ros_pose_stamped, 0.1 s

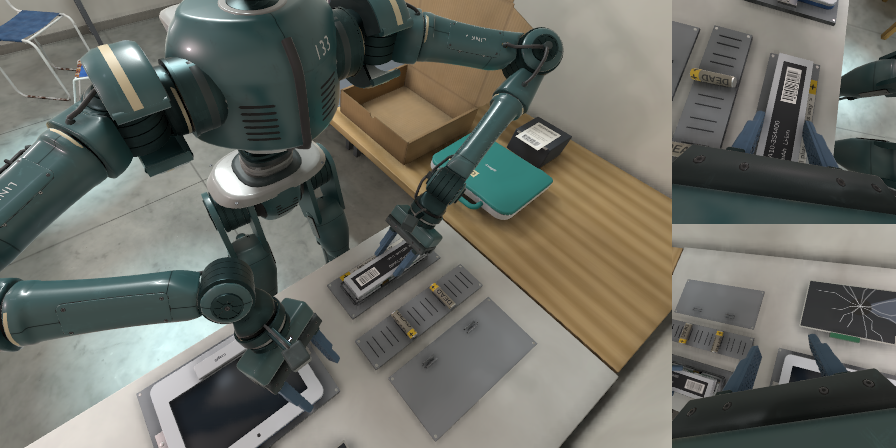R 455 -180 180, 52 23 -82, 42 -91 1, 66. L 317 100 56, 1 -56 -83, -100 0 -1, 53. Base. Camera 564 -229 722, -48 35 -80, 58 82 1
right_pose: {position: {x: 0.4548, y: -0.1797, z: 0.1801}, orientation: {x: -0.932, y: -0.205, z: -0.294, w: 0.061}}
right_gripper: {position: 0.0663}
left_pose: {position: {x: 0.3167, y: 0.1001, z: 0.0564}, orientation: {x: 0.676, y: -0.676, z: 0.211, w: 0.205}}
left_gripper: {position: 0.0530}
base: {forward: 0.0000, left: 0.0000, turn_left: 0.000}

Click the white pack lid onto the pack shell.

right_pose: {position: {x: 0.4548, y: -0.1797, z: 0.1800}, orientation: {x: -0.932, y: -0.205, z: -0.294, w: 0.061}}
left_pose: {position: {x: 0.3132, y: 0.1002, z: 0.0513}, orientation: {x: 0.675, y: -0.677, z: 0.211, w: 0.205}}
left_gripper: {position: 0.0430}
base: {forward: -0.0002, left: -0.0001, turn_left: 0.000}
